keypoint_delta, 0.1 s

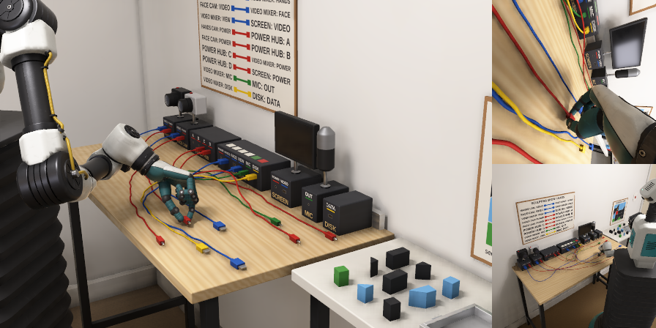R -158 578 1400, 25 83 -50, 89 0 45, 0, tips 15 36 124, 16 58 125, 6 44 71, -10 40 63, -21 39 56. Base. Camera 600, -1 31 95, 100 3 0

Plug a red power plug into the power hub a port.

R490471511517499507514499512t501512496i502489496m500500497r500500498l501501498 B500500500
